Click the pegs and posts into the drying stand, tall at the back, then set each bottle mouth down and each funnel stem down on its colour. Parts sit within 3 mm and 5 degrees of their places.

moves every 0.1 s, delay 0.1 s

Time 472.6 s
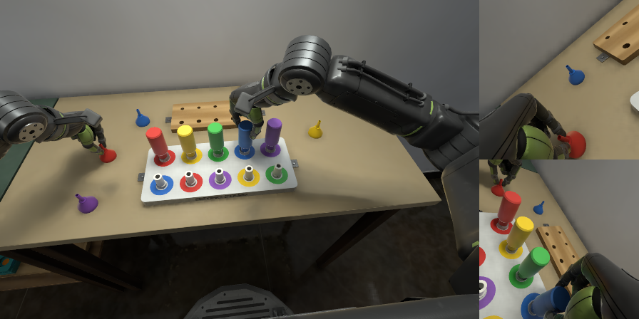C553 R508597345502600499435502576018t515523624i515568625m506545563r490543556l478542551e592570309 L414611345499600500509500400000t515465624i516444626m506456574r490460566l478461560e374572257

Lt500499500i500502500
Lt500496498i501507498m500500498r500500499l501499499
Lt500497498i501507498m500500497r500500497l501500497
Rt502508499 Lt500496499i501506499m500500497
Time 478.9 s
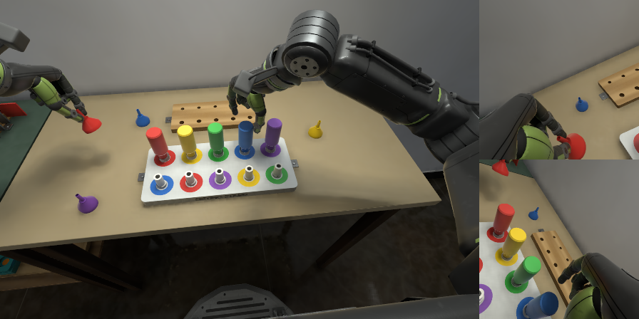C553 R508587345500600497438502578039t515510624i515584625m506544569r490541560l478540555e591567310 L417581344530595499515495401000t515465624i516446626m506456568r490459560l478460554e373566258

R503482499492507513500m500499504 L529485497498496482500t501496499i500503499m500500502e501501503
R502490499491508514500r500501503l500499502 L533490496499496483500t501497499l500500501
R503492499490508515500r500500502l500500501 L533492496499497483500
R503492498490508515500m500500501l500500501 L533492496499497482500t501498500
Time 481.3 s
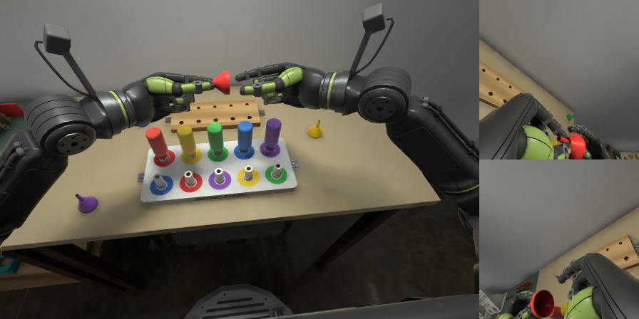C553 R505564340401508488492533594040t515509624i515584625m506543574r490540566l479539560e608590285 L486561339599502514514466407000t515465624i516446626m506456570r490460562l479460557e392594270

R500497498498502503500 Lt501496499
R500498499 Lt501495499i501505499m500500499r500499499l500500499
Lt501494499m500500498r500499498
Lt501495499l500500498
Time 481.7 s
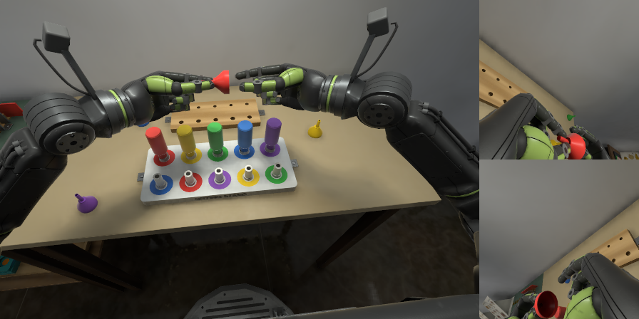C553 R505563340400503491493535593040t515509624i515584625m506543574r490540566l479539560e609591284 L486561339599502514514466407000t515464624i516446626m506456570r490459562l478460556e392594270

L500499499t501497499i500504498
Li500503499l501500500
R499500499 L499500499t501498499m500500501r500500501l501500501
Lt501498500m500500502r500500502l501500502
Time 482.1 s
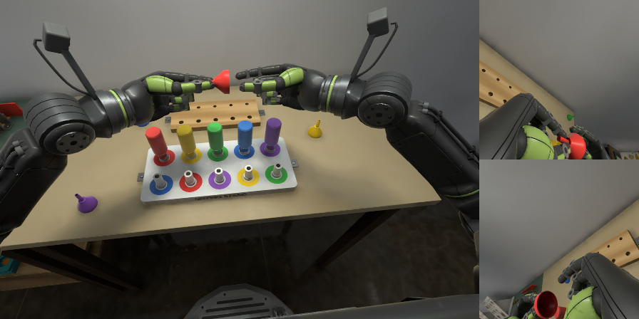C553 R505563340400503491493535593040t515509624i515584625m506543574r490540566l479539560e609591284 L486561339599502514514466407000t515465624i516446626m506456568r490459561l479460555e392594270

R499499499 Li500502499r500501502
Lt500499500m500500502r500501502
Lm500500502l500500501
R499499498t500505500i500495500 Lr500500501
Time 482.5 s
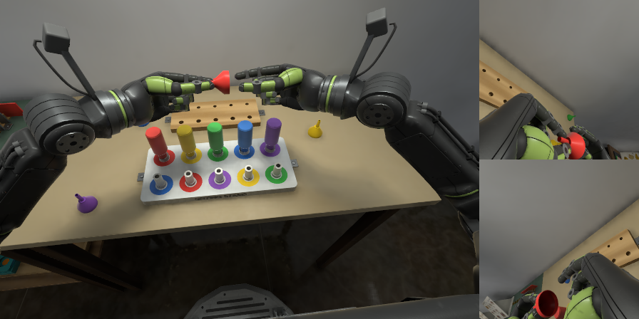C553 R505563340400503491493535593040t515509624i515584625m506543574r490540566l479539560e609591284 L486561339599502514514466407000t515466625i516446626m506456571r490460563l479460557e392594270

R495500496500502502500 Lr500500501l500501501
R491501494500504504500i500495500 Lm500500501
R489500495500504503500t500504500i500495500 Lr500500501
R488498497i500495500 Ll500500501
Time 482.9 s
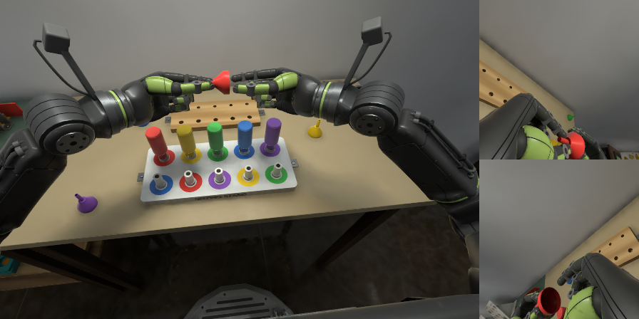C553 R502563339400500495495535594033t515513624i515579625m506543574r490540566l479539560e607594284 L486561339599502514514466407000t515466625i516446626m506456572r490460564l479461558e392594270

R490499498t500503500i500495500
R493499498t500504500i500495500
R496499498t500504500i500495500
Rt500504500i500495500
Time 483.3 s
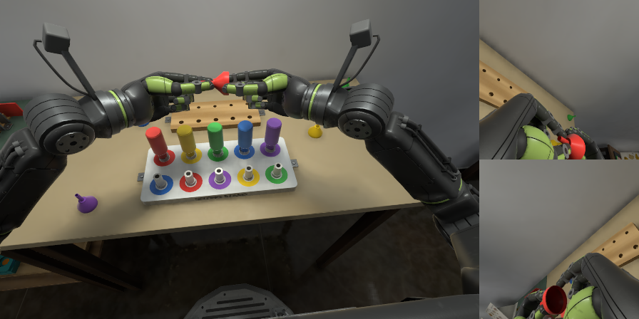C553 R499563339400499496496535594026t515517624i515573625m506543574r490540566l479539560e602597286 L486561339599502514514466407000t515466625i516446626m506456573r490460565l478461559e392594270

R500499499t500504500i500495500
Rt500504500i500501500
Ri500496499r500500499
Rt500507499i501491498m500500497r500500497l500500498
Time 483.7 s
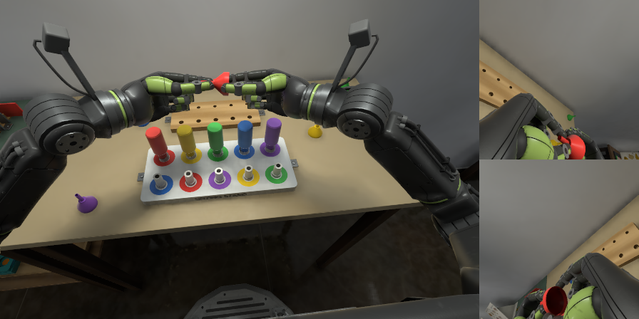C553 R498563339400499496496535594023t515520625i515572626m506543574r490540566l479539560e602597286 L486561339599502514514466407000t515466625i516446626m506456573r490460565l478461559e392594270

Ri501490498l501500497
Rt500509498i501490498m500500497r500500497
Rm500500497r500500497l501501497 Li500501500
R500500499m500500497r500500497 Lt500499500
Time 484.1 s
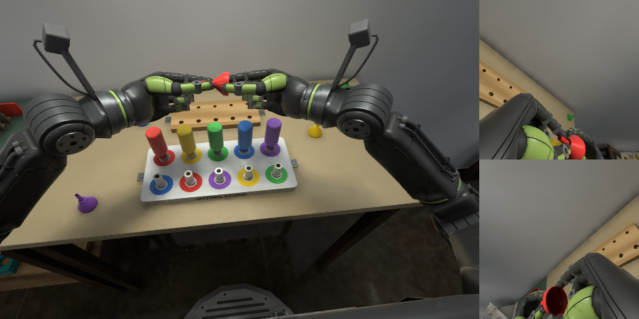C553 R498563339400499496496535594021t515521624i515570625m506543571r490540563l479539557e602597286 L486561339599502514514466407000t515466625i516446626m506456573r490460565l478461559e392594270

R501501499m500500497r500500497l500500498 L498500499t500501500i500499500
R504501499501498498500m500500497r500500497l500500498 L487501498500500501500t500504500i500497500
R506501498503496494500 L475501499500500503500t500506500i499495500
R500502496506495490500m500500497r500501497l500501498 L470502505501502508500t500508500i499488500m500500501r500500501
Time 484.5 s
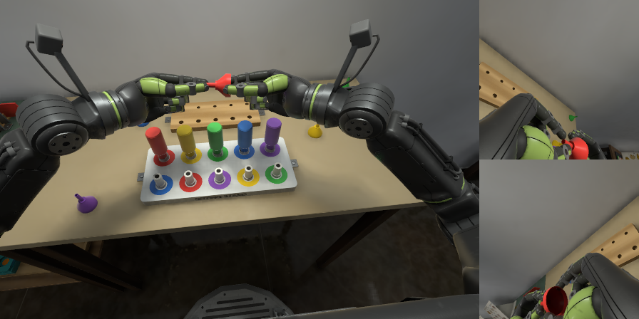C553 R499564339400502494495534594021t515521624i515570625m506543567r490540559l479540554e603596286 L482562339599503514514466407003t515468625i516444626m506456573r490460565l478461559e390593268

R493503495508493487500 L469504511502504513500t500505500l500500501
R490504494508492486500 L473505515503505516500t500502500m500500501
R490504494508492486500m500501498r500501499l500501498 L478505516503505517500
R490504493508492486500 L480505516502505518500
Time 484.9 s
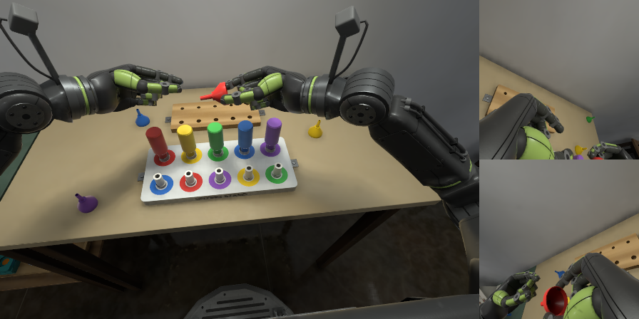C553 R497567337404522484490525596021t515521624i515570625m506543565r490541557l478541552e604590290 L470565344597522509515472405014t515474625i515433626m506456574r490460566l478461560e382584265

R489504493509492486500 L480505516502505518500l501500500
R489504493509492486500m500501499r499501499 L481505516503505517500
R489503493508492486500 L481505516503505518500
R490504493508492486500 L481505516502505518500
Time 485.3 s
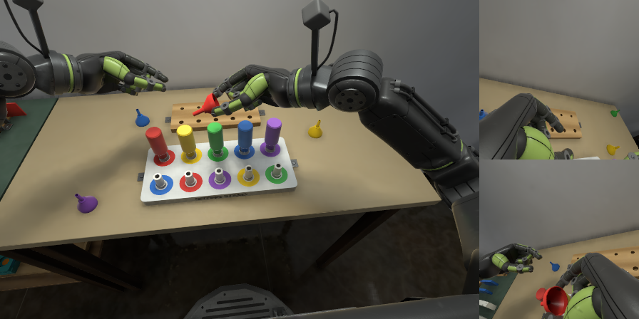C553 R493570334414544476482516597022t515521624i515570625m506545563r490542556l478542551e601584297 L460569351588547503514479403014t515473625i515433626m506456574r490460566l479461560e382578270

R489504492508492486500 L481505516502505518500
R489504492508493486500 L481506516503504517500
R489504493509492486500 L482506516503504517500
R489504493509492486500 L482506516503505518500
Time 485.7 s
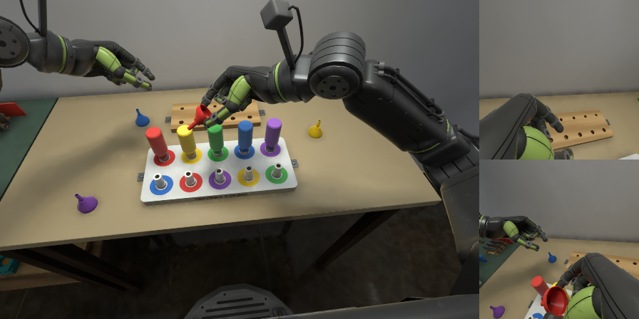C553 R489573331428564473473510596022t515521624i515570625m506545563r490542556l478542551e595578304 L451572359573569499511486402014t515473625i515433626m506456574r490460566l479461560e384572275

R489504492508492486500 L482505516503505518500
R489505492508492486500 L482506516502504518500
R489505492508492486500 L482506515502504518500
R489505492508493486500 L483506515503505517500
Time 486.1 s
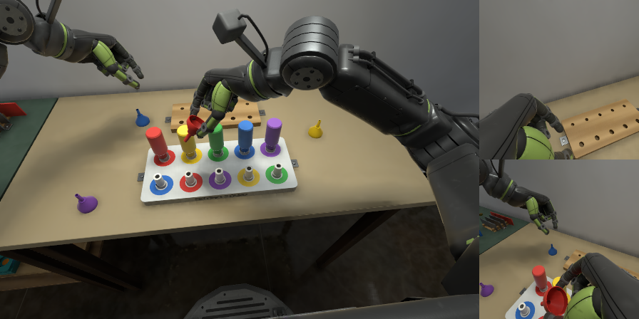C553 R484576328448581474462506592022t515521624i515570625m506545563r490542556l478542551e587572311 L442576366551586496507492401014t515473625i515433626m506456574r490460566l479461560e387567281

R489505492509493486500 L483506515503505517500e506487510
R489505492509492486500 L483508515503505518500
R489505491508492486500 L484509515503504518500
R489506491508492486500 L487517512503504517500
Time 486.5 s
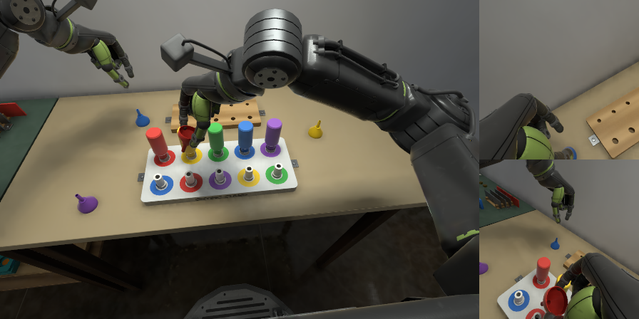C553 R480579326470593480452504588022t515521624i515570625m506545563r490542556l478542551e577565316 L433581373526596497500497400014t515473625i515433626m506456574r490460566l479461560e390563286

R489506492508492487500 L492526508503505517500
R490508492508492487500 L497536503502504515500
R492511492508493488500 L501541500502503512500
R495517494507493489500 L502538499
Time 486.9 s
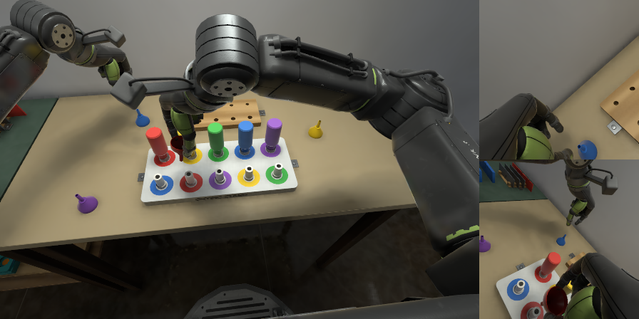C553 R476583323492599488443505582022t515521624i515570625m506545563r490542556l478542551e566559319 L429594377503600499494499400014t515473625i515433626m506456574r490460566l479461560e392564287

R497522495506494490500 L502529499501501502500
R499523496505495492500 L501515499
R500521497504496493500e492502500
R500512498503498496500e495500500
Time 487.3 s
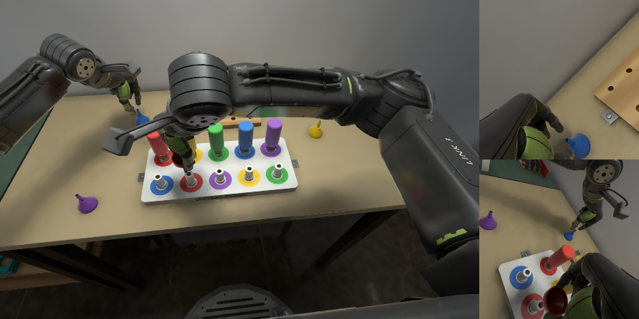C553 R475593321507600496437508577022t515521624i515570625m506545563r490542556l478542551e560558320 L429605377499600500493500400014t515473625i515433626m506456574r490460566l479461560e393570286

Re498500500
hold
R501499499
hold
hold
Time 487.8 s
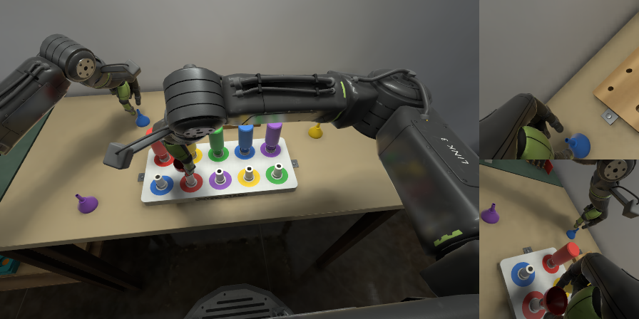C553 R475595321510600498436508576022t515521624i515570625m506545563r490542556l478542551e559559320 L429605377499600500493500400014t515473625i515433626m506456574r490460566l479461560e393570286

R502499499 L502498499
hold
hold
hold
R502499501500500501500 L502506499500499500500t500494500i500506500
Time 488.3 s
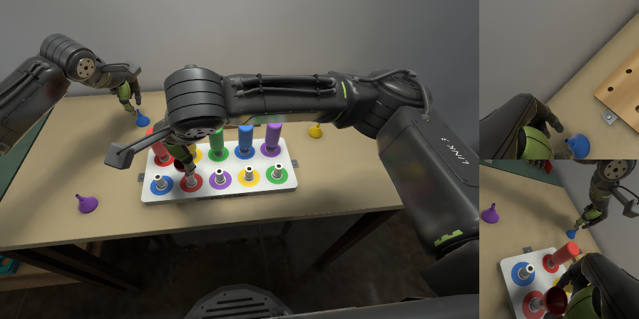C553 R475595321510600498436508576022t515521624i515570625m506545563r490542556l478542551e559559320 L429605377499600500493500400014t515473625i515433626m506456574r490460566l479461560e393570286

R502499502 L502512499
R502499501501500501500 L502513500t500494500i500506500
L502509500t500494500i501507500
R501501500 L502504499t500495500
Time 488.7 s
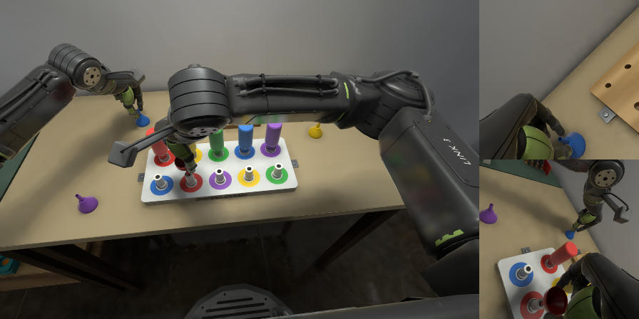C553 R475595322508600499436506577022t515521624i515570625m506545563r490542556l478542551e560559320 L429610377499600500494500400005t515467625i515439626m506456574r490460566l479461560e393572285

R501503500 Lt501496499i501505499
R501504500 Lt501491497i501509497m500500497r500500498l500500498
R501503499 L501498499t500498500i500501500m500500501r500500501l500500501
R501501499 Lr500500501l500500501
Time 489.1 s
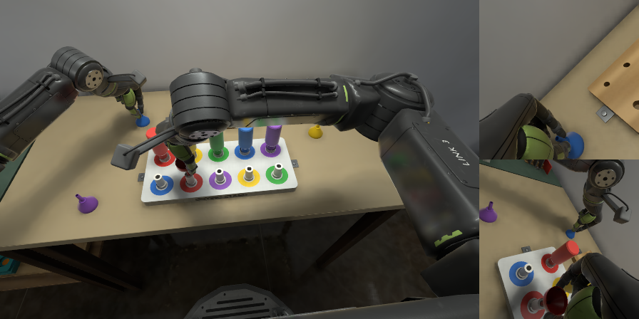C553 R475597323509600499436506577022t515521624i515570625m506545563r490542556l478542551e560560320 L429611377499600500494500400000t515463624i516444625m506456572r490460565l479461559e393573285

Lt500498499i500503499m500500502r500500501l500500501
Lt501494497i501508497m500500497r500500497l500500498
Lt501496498i501506498
Lt500496499i500504499m500500498r500500498
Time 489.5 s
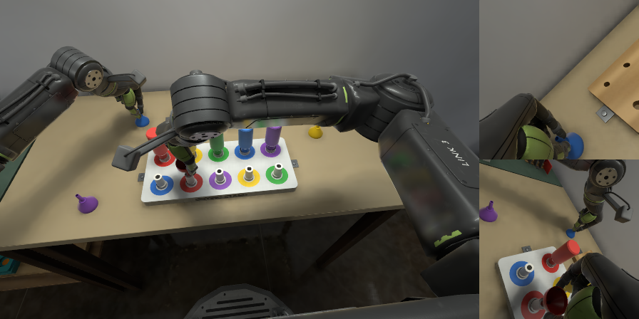C553 R475597323508600499436506577022t515521624i515570625m506545563r490542556l478542551e560560320 L429611377499600500494500400000t515463624i516445625m506456573r490460564l479461559e393573285

Lt500499500i500501500m500500502r500500501l500500501
Lt500501500i500498500r500500502l500500502
Lt500503500i499496500r500500502
Lt500505500i499494500m500500501
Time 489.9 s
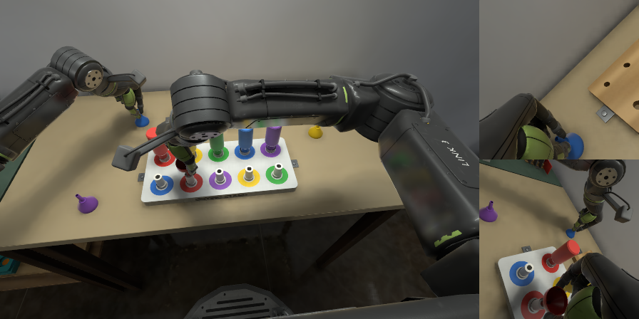C553 R475597323508600499436506577022t515521624i515570625m506545563r490542556l478542551e560560320 L429611377499600500494500400000t515464624i516444626m506456573r490460565l478461559e393573285

Lt500510500i499490500
Lt500508500
Lt500505500
hold
